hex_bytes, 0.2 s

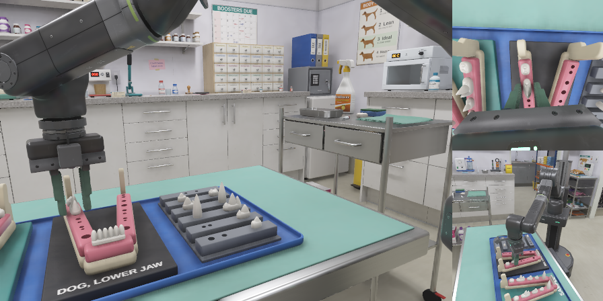R -269 198 496, 0 100 0, 83 0 55, 28. Base. Camera 269, 0 21 98, 100 2 0

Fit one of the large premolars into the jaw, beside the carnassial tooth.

8028046E8800800800BF3800800800
